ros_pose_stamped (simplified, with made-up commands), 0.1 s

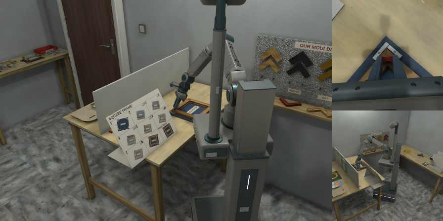R 514 300 51, -4 40 -91, 100 10 0, 21. Base. Camera -1151 389 972, 87 -1 -50, -4 -100 -4
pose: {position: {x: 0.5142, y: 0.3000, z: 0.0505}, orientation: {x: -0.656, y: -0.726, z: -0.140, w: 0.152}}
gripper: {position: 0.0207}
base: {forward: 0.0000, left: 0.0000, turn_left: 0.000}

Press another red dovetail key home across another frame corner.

pose: {position: {x: 0.5143, y: 0.3000, z: 0.0500}, orientation: {x: -0.656, y: -0.726, z: -0.140, w: 0.152}}
gripper: {position: 0.0000}
